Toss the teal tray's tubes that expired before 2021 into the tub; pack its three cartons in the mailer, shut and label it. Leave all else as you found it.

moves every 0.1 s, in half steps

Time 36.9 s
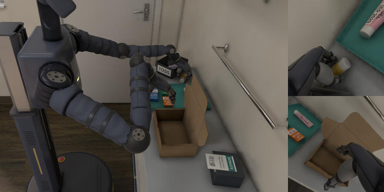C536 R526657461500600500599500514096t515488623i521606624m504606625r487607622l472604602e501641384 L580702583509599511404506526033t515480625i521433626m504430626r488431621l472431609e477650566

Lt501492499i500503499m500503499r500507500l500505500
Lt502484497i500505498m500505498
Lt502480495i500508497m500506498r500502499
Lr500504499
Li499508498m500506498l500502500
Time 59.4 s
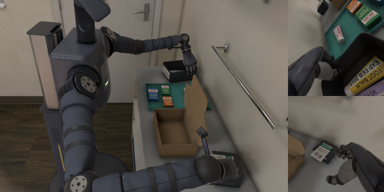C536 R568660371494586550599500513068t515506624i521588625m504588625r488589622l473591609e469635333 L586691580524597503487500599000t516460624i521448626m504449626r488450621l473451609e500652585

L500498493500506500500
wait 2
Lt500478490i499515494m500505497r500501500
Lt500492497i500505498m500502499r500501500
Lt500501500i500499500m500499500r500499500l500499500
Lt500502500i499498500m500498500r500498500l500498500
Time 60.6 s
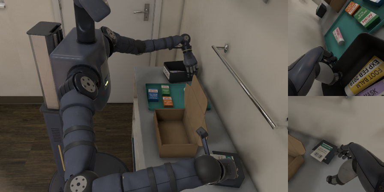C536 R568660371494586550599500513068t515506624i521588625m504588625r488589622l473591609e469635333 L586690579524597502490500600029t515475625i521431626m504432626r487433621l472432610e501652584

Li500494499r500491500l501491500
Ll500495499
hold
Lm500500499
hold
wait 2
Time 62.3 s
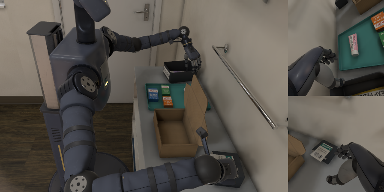C536 R568660371494586550599500514068t515506624i521588625m504588625r488589622l473591609e469635333 L583674568513599504452502588060t515491624i521416625m504416625r487416621l473414609e495650589

L493496450490450511500
L493496450492450510500l500499500
L491496451493452511500
L491496459493458511500
L494498468494466509500
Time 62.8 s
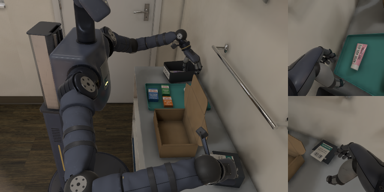C536 R568660371494586550599500514068t515506624i521588625m504588625r488589622l473591609e469635333 L581673555501600501419500559060t515491624i521416625m504416625r487416621l473413609e491652590

L498498482496482505500
L499500494498494501500
hold
hold
B499500501
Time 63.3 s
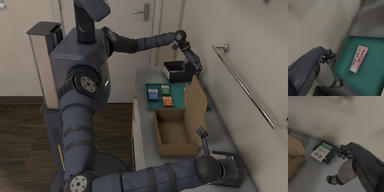C536 R568660371494586550599500514068t515506624i521588625m504588625r488589622l473591609e469635333 L580673554500600500416500555060t515491624i521416625m504416625r487416621l473413609e490653590

B491500507
B477500519
L493496504 B462499533
R490492504 B452498542
B448498545
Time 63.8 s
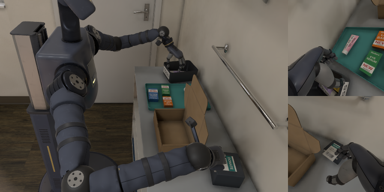C536 R559660386488586549597500524068t515506624i521588625m504588625r488589622l473591609e467635336 L553673569500600500411500546060t515491624i521416625m504416625r487416621l473413609e465653594

B451498541
R503504498 B459499534
B473499522
hold
R506504499 L508504497
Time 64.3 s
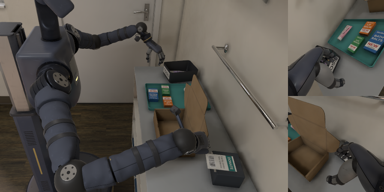C536 R550660398484587548595499532068t515506624i521588625m504588625r488589622l473591609e462635341 L528672579501600500407501538060t515491624i521416625m504416625r487416621l473413609e433653597

hold
hold
hold
hold
hold
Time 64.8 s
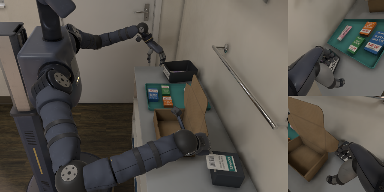C536 R551660397484586548595499532068t515506624i521588625m504588625r488589622l473591609e462635340 L529673578500600500407500538060t515491624i521416625m504416625r487416621l473413609e434653597

L503502501
hold
hold
L507506481502494499500t500499500r500502500l500503500
L519516462504488500500t501492500i500504500m500502500
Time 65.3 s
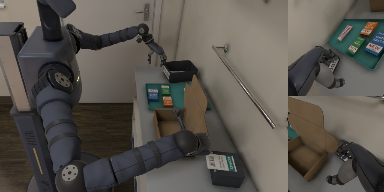C536 R551660397484587548595500532068t515506624i521588625m504588625r488589622l473591609e462635340 L530674576501600501406500535060t515491624i521416625m504416625r487416621l473415609e434653596

L529524441504482500500t500497500i500502500l500502500
L534528427506476499500t501490499i500506500m500503500
L538534417506474499500t500502500i501500500m500501500
L540534414508472497500i500499500
L540532416508472497500i500498500
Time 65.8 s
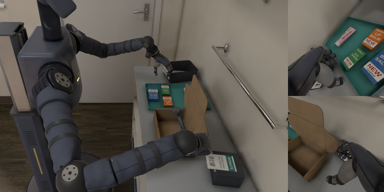C536 R551660397484587548595500532068t515506624i521588625m504588625r488589622l473591609e462635340 L540683555500600507401500512054t515487624i521418625m504418625r487417621l473416609e446662587

L535530424506476499500
L528524440506482499500
L520518460504486500500
L509508480502492499500
L503502493
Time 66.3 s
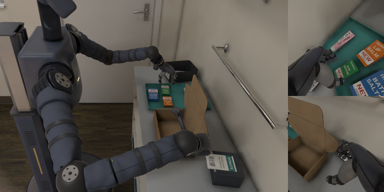C536 R551661397484586548595500532068t515506624i521588625m504588625r488589622l473591609e462635340 L546687544500599510400500499055t515488624i521418625m504418625r487417621l473416609e456667576

hold
hold
L498520501
L498538501
L498548501
L500550500
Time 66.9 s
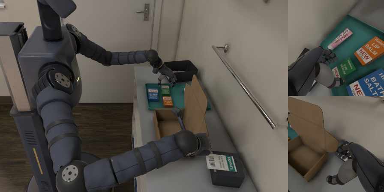C536 R551661397484586548595500532068t515506624i521588625m504588625r488589622l473591609e462635340 L546694544500599510400500499055t515488624i521418625m504418625r487417621l473416609e453669575

L500546500
L500536500
L500520500
hold
hold
L498500501t500496500i500504500m500504500r500504500l500505500
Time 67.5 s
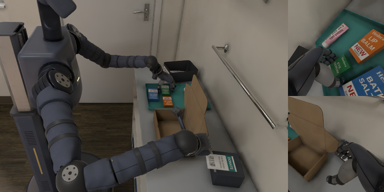C536 R551661397484586548595500532068t515506624i521588625m504588625r488589622l473591609e462635340 L546702544500599510400500499055t515488624i521418625m504418625r487417621l473416609e451672574

Lt500495500i500505500m500505500r500505500
Lt500495500i500505500r500505500l500505500
Lt500496500i500505500m500505500r500505500l500505500
Lt500496500i500505500m500505500r500505500l500505500
Lt500501500i500505500r500505500l500505500
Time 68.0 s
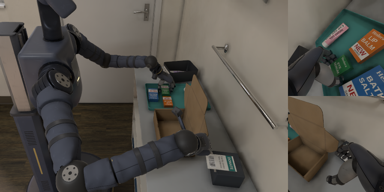C536 R551661397484586548595500532068t515506624i521588625m504588625r488589622l473591609e462635340 L546702544500599510400500499044t515483625i521425626m504425625r487425621l473424609e451672574

Lt500493499i500503500m500500499r500504500
Lt501483497i500506499m500501499r500501500
Lt501475495i500509498m500503499r500501500
Lt501478495r500502500
Lt500478495i500513497m500507499l500503500
